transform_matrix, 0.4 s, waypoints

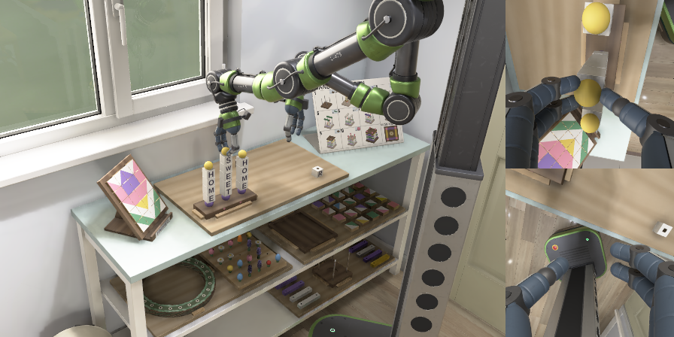R 383 -215 278, 0 0 -100, -16 -99 0, 43, tips 0 -31 145, 12 29 147, -12 29 146. L 583 -103 240, 12 -10 -99, -76 63 -16, 18, tips 0 18 144, 12 -18 146, -12 -17 146. Base. Camera 104 1421 1075, 21 -84 -49, -96 -26 3
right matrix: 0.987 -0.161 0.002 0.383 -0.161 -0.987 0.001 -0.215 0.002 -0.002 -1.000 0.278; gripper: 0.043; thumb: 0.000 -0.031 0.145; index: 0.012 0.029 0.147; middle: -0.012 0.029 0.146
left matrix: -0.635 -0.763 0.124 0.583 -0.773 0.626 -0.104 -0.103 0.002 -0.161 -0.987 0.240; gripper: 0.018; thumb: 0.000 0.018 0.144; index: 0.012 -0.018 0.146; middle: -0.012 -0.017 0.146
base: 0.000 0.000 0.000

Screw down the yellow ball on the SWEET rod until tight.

right matrix: 0.987 -0.161 0.002 0.383 -0.161 -0.987 0.001 -0.214 0.002 -0.001 -1.000 0.278; thumb: 0.000 -0.030 0.145
left matrix: -0.978 0.204 -0.035 0.586 0.207 0.967 -0.149 -0.101 0.004 -0.153 -0.988 0.241; gripper: 0.004; thumb: 0.000 0.002 0.138; index: 0.012 -0.006 0.142; middle: -0.012 -0.004 0.141
